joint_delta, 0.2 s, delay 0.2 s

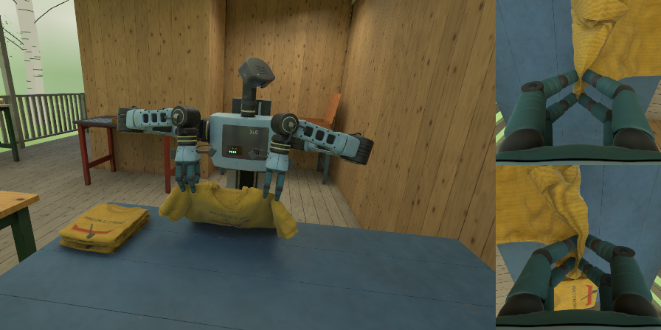R joints 103 46 -87 111 97 -90 67, 457 -130 211, 16 9 -98, 99 -2 16, 0, tips 18 -2 130, 19 11 131, -19 2 130, -19 -9 131. L joints 91 45 -73 111 91 -98 67, 457 131 211, 16 -9 -98, -99 -2 -16, 0, tips 20 9 128, 19 -7 127, -19 -8 128, -19 6 127. Torso joints 620. Base. Camera 1215 129 533, -95 -10 -29, -12 99 6

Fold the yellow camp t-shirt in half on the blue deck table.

R460460455423462538451500t501529478i500455462m500460462r500543463 L461469462423449531448500t499475484i500534473m500536471r500466472 B500500500
